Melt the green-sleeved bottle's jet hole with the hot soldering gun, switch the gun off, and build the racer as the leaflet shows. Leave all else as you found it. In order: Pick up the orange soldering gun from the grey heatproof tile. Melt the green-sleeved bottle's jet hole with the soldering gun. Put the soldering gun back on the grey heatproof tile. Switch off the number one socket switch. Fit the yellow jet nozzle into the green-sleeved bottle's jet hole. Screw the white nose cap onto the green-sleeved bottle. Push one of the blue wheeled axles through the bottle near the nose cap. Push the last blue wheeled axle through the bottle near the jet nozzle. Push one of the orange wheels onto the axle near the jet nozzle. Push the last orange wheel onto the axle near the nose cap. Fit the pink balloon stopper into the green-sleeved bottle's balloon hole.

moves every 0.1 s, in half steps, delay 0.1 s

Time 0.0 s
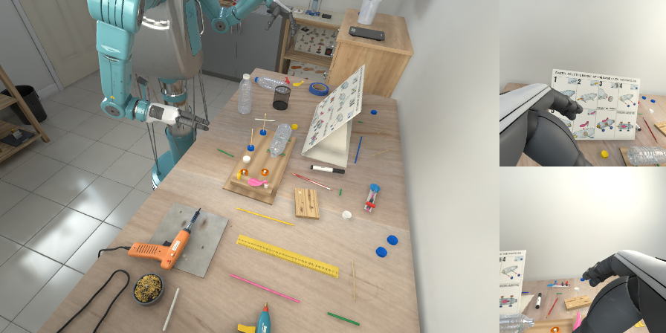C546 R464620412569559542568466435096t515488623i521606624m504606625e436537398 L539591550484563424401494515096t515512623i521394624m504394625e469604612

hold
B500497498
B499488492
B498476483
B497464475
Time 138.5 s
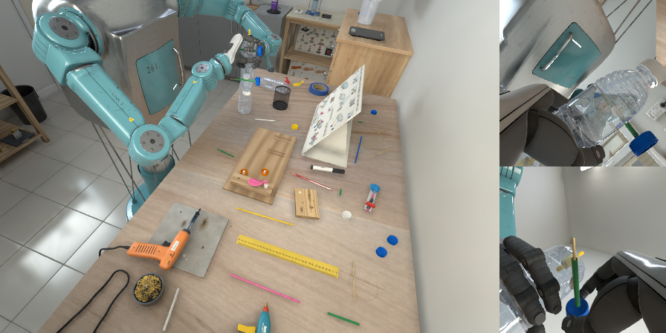C546 R512584468586528544502414550016t516526625i515570625m507545566e443609370 L505596469506492401600500507021t520471623i521434625m504437624e484576570

Rt500494500i500505500m500500502
Ri500503500m500499505
Rt499496500m500500506
Rm500500505
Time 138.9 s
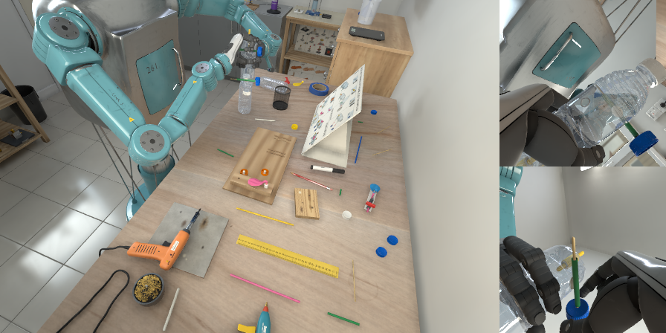C546 R512584468586528544502414550023t516521625i515574625m507544568e443609370 L505596469506492401600500507021t520471623i521434625m504437624e484576570

Rm499500504 Lt500492498i500510498
hold
hold
R501498496m500500501
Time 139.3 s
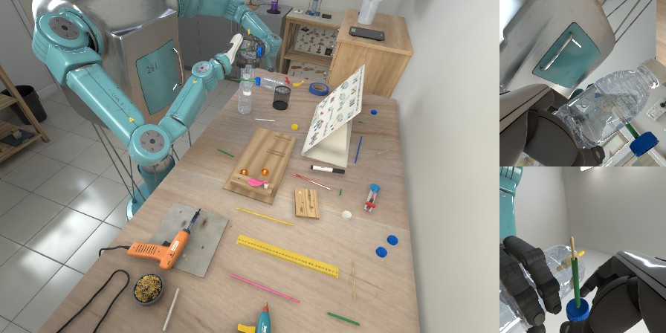C546 R512584468586528544502414550024t515520625i515574625m506544574e443609370 L505596469506492401600500506022t520472623i521434625m504437624e484576570

R502494489
R505486477
R507480466
R507480463
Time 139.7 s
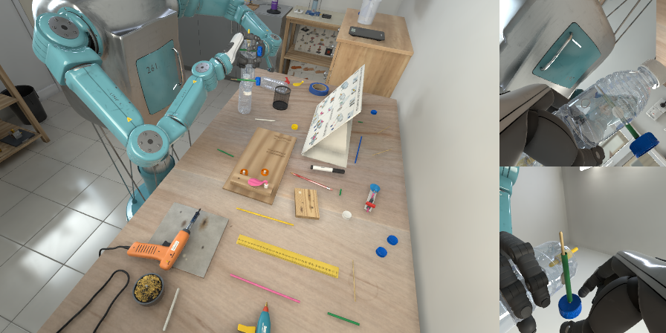C546 R513582465586528544502414551024t515520625i515574625m506544574e443608368 L505596469506492401600500506022t520472623i521434625m504437624e484576570

R506482470
R504490484
Lt502491498
hold
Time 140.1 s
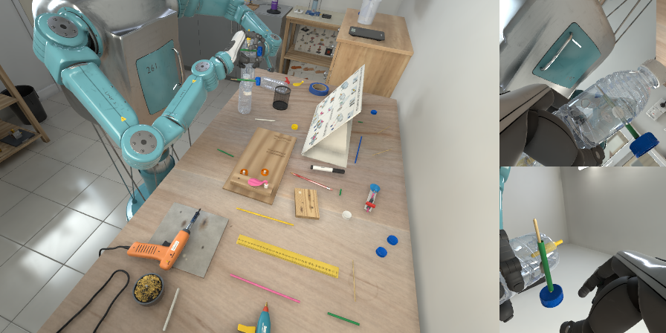C546 R514579460586528544502414550024t515519625i515574625m506544574e443604362 L505596469506492401600500507022t520472623i521434625m504437624e484576570

R500500500
hold
Rt500496500i501505501m500500504
Rt500487502i502512502m499505523
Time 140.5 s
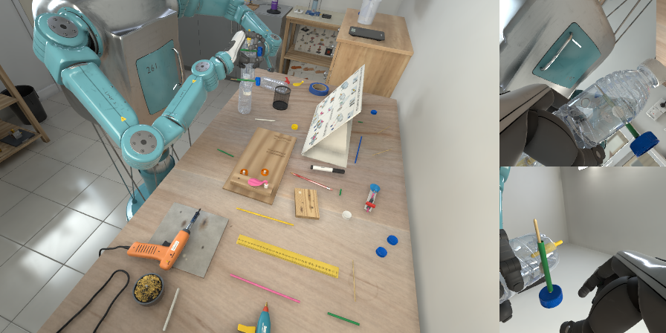C546 R514579460586528544502414550024t515519625i515574625m506544574e442604362 L505596469506492401600500506022t520472623i521434625m504437624e484576570

Rt500477501i506525501m498528544
Rt500475499i507523499m500552545
Rt500480497i506516498m501552528
Ri504508497
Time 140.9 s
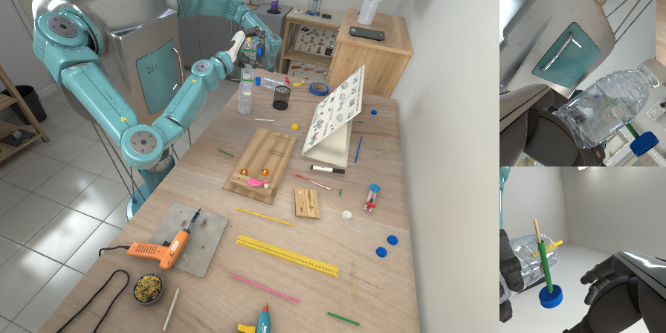C546 R514579460586528544502414550078t515496625i521599626m505578623e442604362 L505596469506492401600500506022t520472623i521434625m504437624e484576570

Ri502506498m501519500
hold
hold
R501504496500500503500t500509502i500491502m500494500 L503502500503496500500
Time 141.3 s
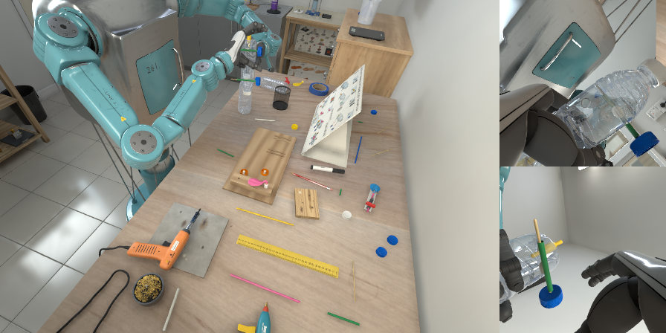C546 R514579460586528544502414550096t515488623i524606624m506604625e442604362 L505596469506492401600500506022t520472623i521434625m504437624e484576570

R504510490499502507500t500515501i500485501m500488500 L507506498507492501500
R506518481499506513500t500516501i500485501m500488500 L513510495516486504500
R509524476501508517500t500512500i500490500m500488500 L517514494521480503500
R513528471499508521500t500511500i500490500m500488500 L521516492524476503500
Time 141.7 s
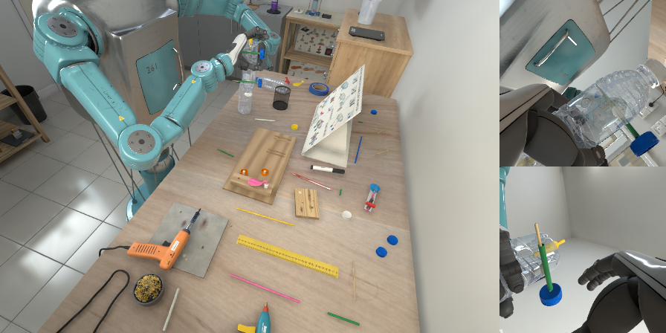C546 R515582457585534541509414551075t515503624i524591626m506594625e442603361 L508598468514500401599501514022t520472623i521434625m504437624e483575571

R513530471498508523500t500512500i500489500m500488500 L521516489527476503500
R513530468498508523500t500505500i500490500m500489500e500470476 L522518488528476504500
R513530468499508521500t500504500i500495500m500495500e499472477 L521518486528476504500
R513530468499508521500t500503500i500497500m500496500 L521518489526476505500
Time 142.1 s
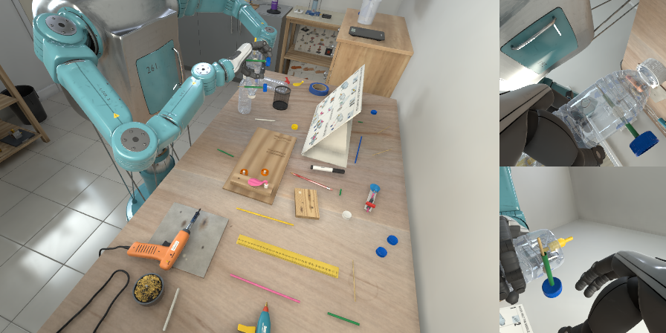C546 R517588451581546537524417550053t515513624i524580626m506581625e442598356 L512602467529517406596499529022t520472623i521434625m504437624e482572573

R513530471498510523500 L522518491526474505500
R513532471498510523500t500501500i500497500m500498500 L518520489527476506500
R514530470498508523500t500506499i500496499m500496499 L521520489526476510500
R513532468498508523500t500501500i500500499m501500500 L521522486526476513500e519478488
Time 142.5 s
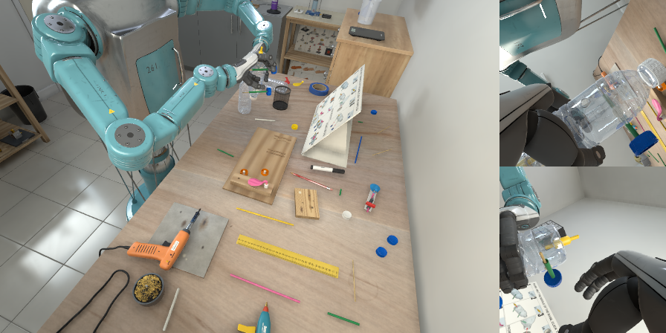C546 R520596444574560531542423549046t515516624i524576626m506577625e442594352 L518607464546538420588495547022t520472623i521434625m504437624e483570573

R513532468498508523500i500502500 L519522488525476515500e523472483
R514530470501508523500 L519524488525476515500e526474478
R513532471499510521500 L518524487525476515500
R510536471497510521500 L519524488525474515500
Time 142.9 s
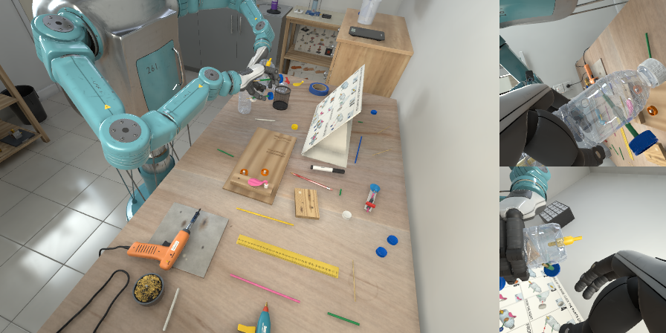C546 R523603437565572526557432546046t515517624i524578625m507577625e442589350 L522613462554556437579494561022t520472623i521434625m504437624e487565569

R509542473495510523500 L521524489523474516500
R509546473495510523500 L518524487523476516500
R508546477497510521500 L518526487522476517500
R506548476497508521500e507486498 L515528484521476519500
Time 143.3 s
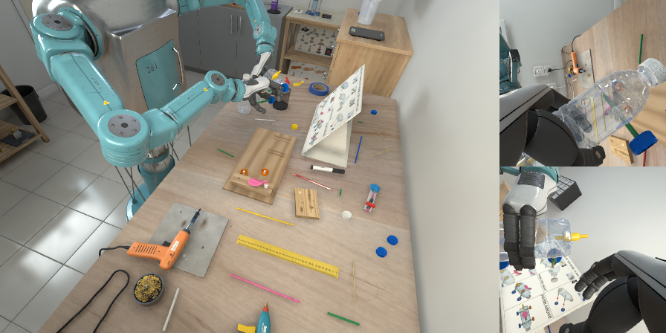C546 R524613431554582519570444543046t515517624i524578625m507577625e442586349 L526619460556571457568491573022t520472623i521434625m504437624e494558561

R506548476497508521500 L514530485518476522500
R507548474494510521500 L512530484517476523500
R508548477494510521500 L512530484517476523500
R506548476497510521500 L512532484517476523500
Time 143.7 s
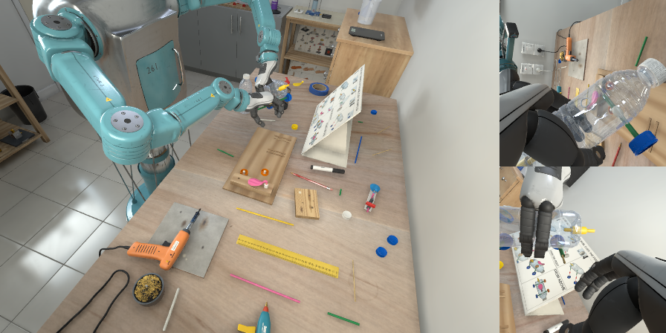C546 R525623426541590513581457540046t515517624i524578625m507577625e444584349 L529626458549584477556490582022t520472623i521434625m504437624e501553551

R506550476497510521500 L513532482517476523500
R506550476494510521500 L512532484517476523500
R508548477494510521500e516490512 L511534483515476525500
R508548477497510521500e516490512 L508534480512478525500
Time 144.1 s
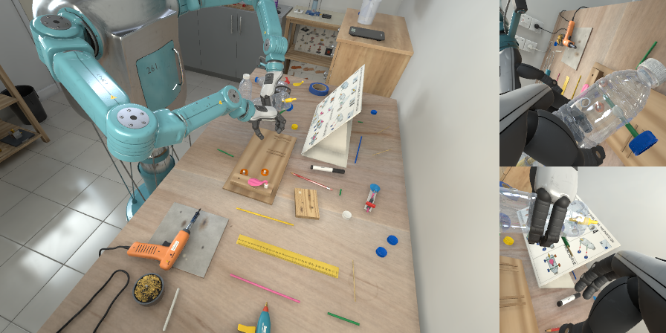C546 R526634420527596508590472534046t515517624i524578625m507577625e446583351 L531633455536593495542488590022t520472623i521434625m504437624e506552539

R508548477497510521500 L506534479510478525500
R507550474494510521500 L506536479508478527500
R506550476494508521500 L505536477507478528500
R508550477497508519500 L503538479507478528500
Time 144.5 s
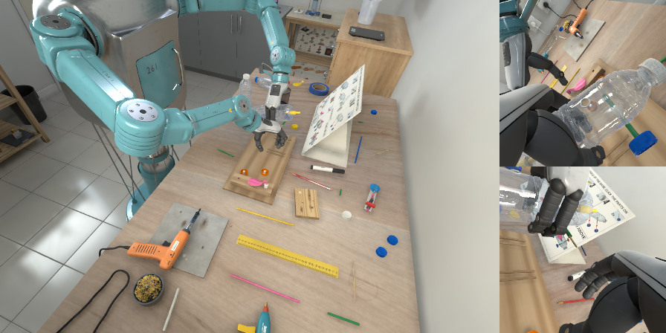C546 R527645415512599503595488528046t515517624i524578625m507577625e449582354 L532641451516598507529489595022t520472623i521434625m504437624e509557529

R505552480498508517500 L503536479505478527500
R502556486496506513500 L503536479504478525500
R502554491499504507500 L503534481505480524500
R503542497e505514515 L502526489505484518500
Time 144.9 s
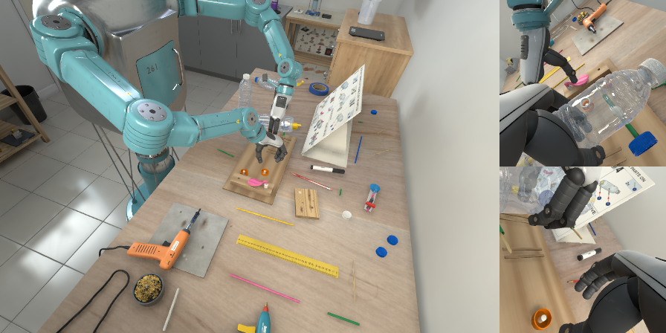C546 R527657411501600500597499524046t515517624i524578625m507577625e452585358 L532649446495599512516489598022t520472623i521434625m504437624e510565520

R500528500500500500500e503508511 L501516490502490513500
R500514500 L500508494
L500502497
R500500500
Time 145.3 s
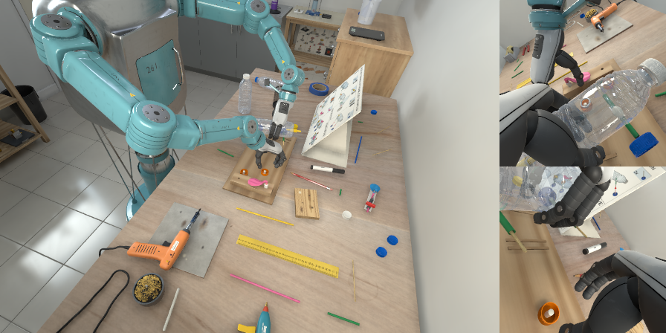C546 R528662411500600500597500524046t515517624i524578625m507577625e452587360 L532652445486598513510489599022t520472623i521434625m504437624e510570515

hold
hold
hold
hold
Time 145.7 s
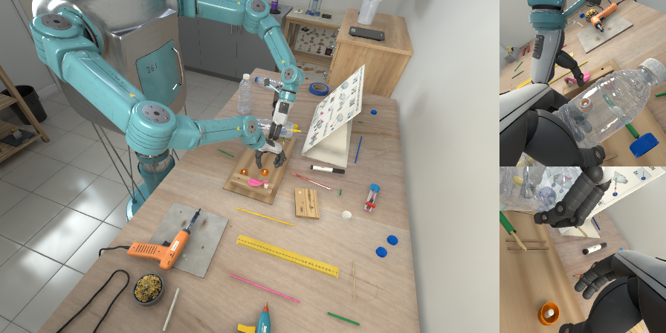C546 R528662411500600501597499524046t515517624i524578625m507577625e452587360 L532652445486598513511489599022t520472623i521434625m504437624e510570515

hold
R499510504
R499520510499500501500
R496532516
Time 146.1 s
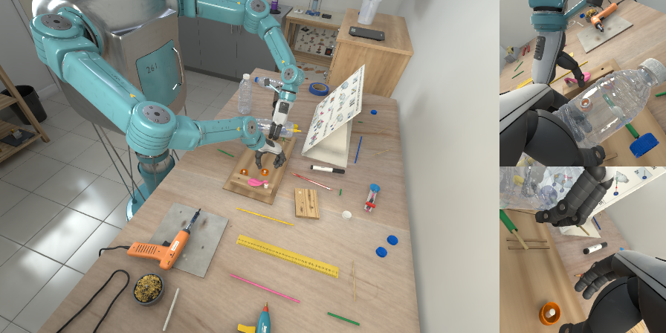C546 R527663411500600500597500523046t515517624i524578625m507577625e452588361 L532652445486598513511489599022t520472623i521434625m504437624e510570515

R496536516
R498534509
R499528504
R499522501
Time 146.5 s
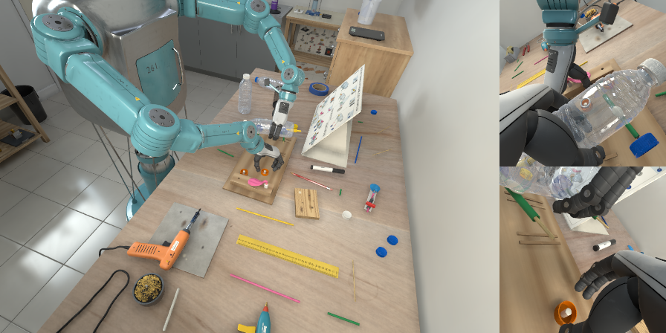C546 R527670414500600500597500524046t515517624i524578625m507577625e452592364 L532652445486598513511489599022t520472623i521434625m504437624e510570515

R500518500500502500500
R500514500
R500510500
hold
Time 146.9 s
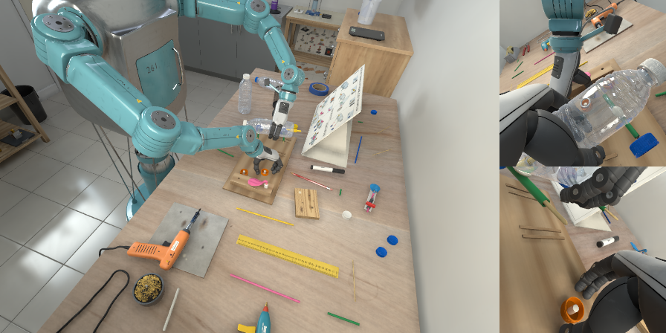C546 R527674414500600500597500523046t515517624i524578625m507577625e452595366 L532652445486598513511489599022t520472623i521434625m504437624e510570515

hold
hold
Rt500505500i500495500m500495500
hold
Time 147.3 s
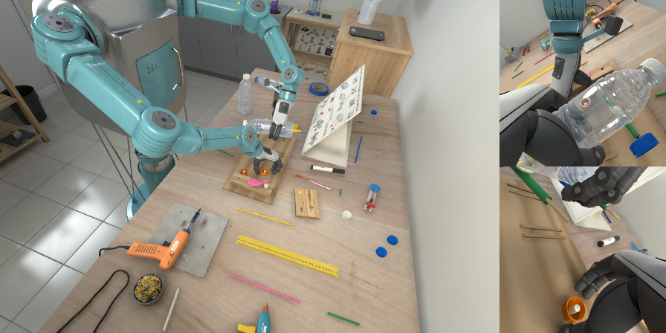C546 R527674414500600500597500523046t515517624i524578625m507577625e452595366 L532652445486598513511489599022t520472623i521434625m504437624e510570515

Rt500505500i500495500m500495500
Rt500504500i500495500m500495500
Rt500504500i500495500m500495500
Rt500504500i500495500m500495500
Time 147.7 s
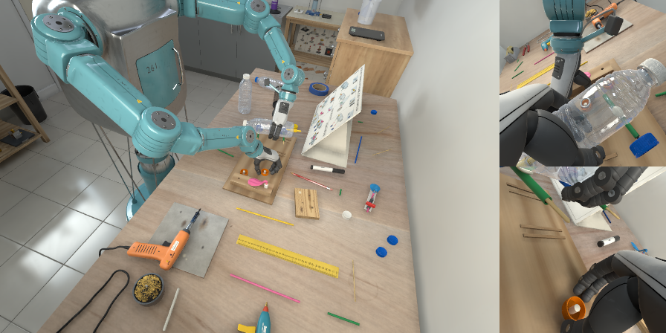C546 R527674414500600500597500523033t515522624i524571625m507571625e452595366 L532652445486598513511489599022t520472623i521434625m504437624e510570515

Rt500504500i500495500m500495500
Rt500504500i500495500m500495500
Rt499500500i500497500m500495500
Rt500503499m499499499
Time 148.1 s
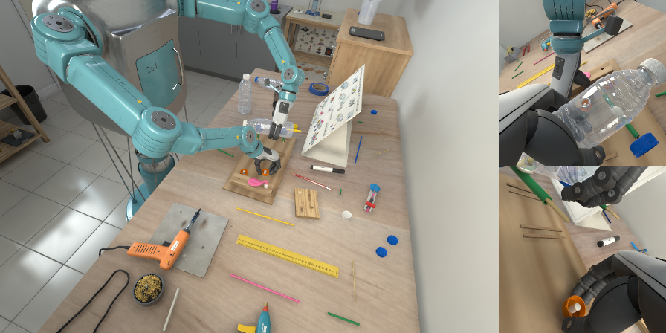C546 R527674414500600500597500523026t515525625i524566626m507566626e452595366 L532652445486598513511489599022t520472623i521434625m504437624e510570515

Rt500507498i499498499m499498499
Rt501512497i499496498m499497498
Rt501512497i499495498m500496498
Rt501511498
